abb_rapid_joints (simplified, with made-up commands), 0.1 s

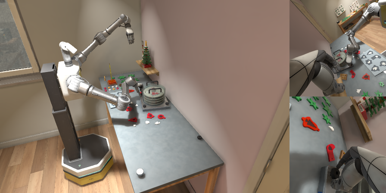R joints 56 34 -66 104 28 -68 27, 685 -33 860, 28 -25 -93, 67 75 0, 22, tips 14 24 134, 16 78 135, 7 47 80, -11 43 71. L joints 105 57 -56 48 125 -108 -54, 687 306 1320, 1 0 -100, -4 100 0, 38, tips 14 -24 134, 25 -78 136, 7 -78 136, -11 -78 131. Torso joints 693. Base. Camera 183 -1620 1845, 27 81 -52, 94 -34 -3
T_ROB_R: MoveAbsJ [56.2,34.0,-66.3,104.3,28.2,-68.3,27.4], v10, fine, tool0;
T_ROB_R: g_MoveTo 22.1;
T_ROB_R: Set_thumb [14.2,24.1,134.3];
T_ROB_R: Set_index [16.2,77.8,135.5];
T_ROB_R: Set_middle [6.6,47.1,79.7];
T_ROB_R: Set_ring [-10.8,43.5,70.9];
T_ROB_L: MoveAbsJ [104.7,56.8,-56.0,47.8,124.7,-107.8,-54.2], v10, fine, tool0;
T_ROB_L: g_MoveTo 37.8;
T_ROB_L: Set_thumb [14.1,-23.8,134.4];
T_ROB_L: Set_index [25.1,-77.9,135.6];
T_ROB_L: Set_middle [6.7,-77.7,135.5];
T_ROB_L: Set_ring [-11.0,-78.2,131.1];
Set_torso [692.7];
Set_base [0.0,0.0,0.0];

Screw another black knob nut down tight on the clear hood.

T_ROB_R: MoveAbsJ [55.8,32.1,-66.1,103.7,25.0,-72.7,32.2], v80, fine, tool0;
T_ROB_R: g_MoveTo 21.2;
T_ROB_R: Set_thumb [14.2,25.1,134.3];
T_ROB_R: Set_index [16.0,77.1,135.4];
T_ROB_R: Set_middle [6.6,47.0,80.5];
T_ROB_R: Set_ring [-10.8,43.5,71.0];
T_ROB_L: g_MoveTo 38.0;
T_ROB_L: Set_thumb [14.4,-24.3,133.8];
T_ROB_L: Set_middle [6.7,-77.2,135.5];
T_ROB_L: Set_ring [-10.9,-77.5,131.1];
